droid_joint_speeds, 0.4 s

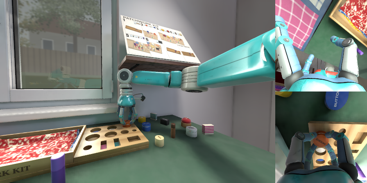R joints 72 53 -57 85 -98 95 104, 539 -269 828, 0 0 -100, -51 86 0, 35, tips 0 -24 122, 23 0 123, 0 25 123, -25 0 123. L joints 88 67 -58 108 -77 102 35, 441 250 968, 0 1 -100, 88 -47 0, 67, tips 0 40 124, 96 0 109, 0 -40 123, -96 0 109. Torso joints 327. Base. Head -36 2. Camera 152 -53 986, 81 -59 -4, -59 -81 0

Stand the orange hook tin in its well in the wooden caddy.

[-0.02, -0.01, -0.01, 0.00, -0.01, -0.02, 0.00, 0.84, 0.000, 0.000, 0.000, 0.000, 0.000, 0.000, 0.000, 0.000, 0.000, 0.000, 0.000, 0.000, 0.00, 0.00, 0.00, 0.00, 0.00, 0.00, 0.00, 0.47, 0.000, 0.000, 0.000, 0.000, 0.000, 0.000, 0.000, 0.000, 0.000, 0.000, 0.000, 0.000, 0.000, 0.000, 0.000, 0.000, 0.00, 0.00]
